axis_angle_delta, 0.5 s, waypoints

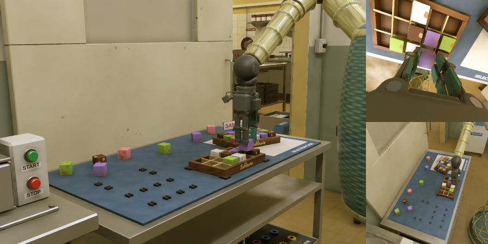R 526 -116 110, 0 0 -100, -16 -99 0, 36. Camera -28 1115 427, 54 -82 -19, -84 -55 -2

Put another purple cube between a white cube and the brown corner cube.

position: 0.1 -0.2 -3.0; rotation: 0.01 0.02 1.00 0.5; gripper: 3.5
